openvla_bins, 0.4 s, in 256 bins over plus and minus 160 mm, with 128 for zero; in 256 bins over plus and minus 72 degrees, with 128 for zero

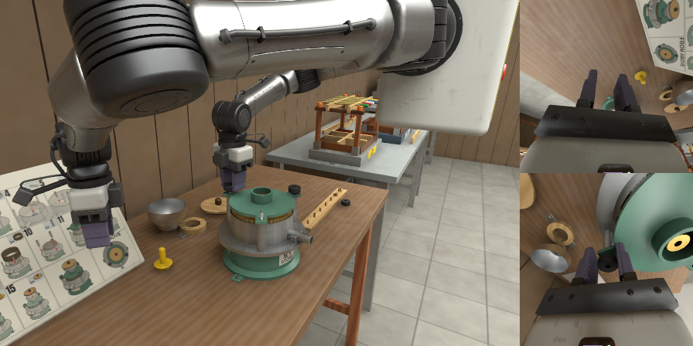R -69 27 885, -1 94 35, 73 24 -64, 31. L -289 112 620, -1 94 34, -24 -33 91, 30. Base. Camera 505, 1 -94 -34

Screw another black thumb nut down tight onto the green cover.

131 130 120 125 211 160 3 128 128 128 128 128 128 80 128 128 128
